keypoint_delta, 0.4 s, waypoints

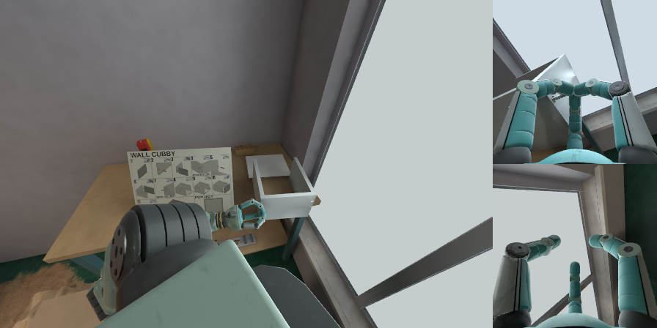R 387 727 -236, 72 69 -10, -54 65 53, 50, tips 0 -33 147, 28 16 147, -29 17 146. L 70 538 360, 99 -12 11, 10 -8 -99, 1, tips 0 6 132, 9 -5 132, -8 -4 132. Base. Head 55 40. Camera 1451, 0 64 77, 100 0 0

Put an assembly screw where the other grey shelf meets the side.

R500500500503497498498503503t500500501i500500500m500500500 L500500505499501504500500495t500496497i490503492m507501496 B500500500 E500500
